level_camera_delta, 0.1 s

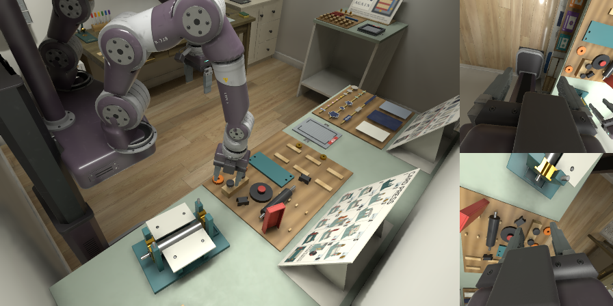R 23 652 571, -11 99 7, -98 -12 18, 55. L -92 531 925, 0 100 0, 70 0 -71, 94. Base. Camera 1679, 3 69 72, 100 -5 0

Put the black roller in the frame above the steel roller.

R548525509500517502500 L500500500 B500500500
